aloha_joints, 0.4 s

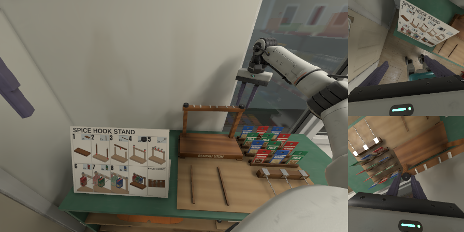R joints 91 70 -69 55 -102 107 -128, 446 -625 1062, 0 0 -100, 93 37 0, 35. L joints 149 25 -118 82 140 -101 48, 414 151 1279, 0 0 -100, 0 -100 0, 128. Torso joints 401. Base. Head -30 36. Camera 146 -44 1386, 70 -41 -59, -50 -87 0
[2.597, 0.440, -2.068, 1.426, 2.447, -1.756, 0.830, 1.00, 1.584, 1.219, -1.212, 0.966, -1.784, 1.873, -2.230, 0.27, 0.401, 0.000, 0.000, 0.000, -0.525, 0.628]

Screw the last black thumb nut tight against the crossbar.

[2.598, 0.440, -2.068, 1.426, 2.447, -1.756, 0.830, 1.00, 1.584, 1.218, -1.213, 0.970, -1.789, 1.874, -2.444, 0.11, 0.401, 0.000, 0.000, 0.000, -0.523, 0.628]
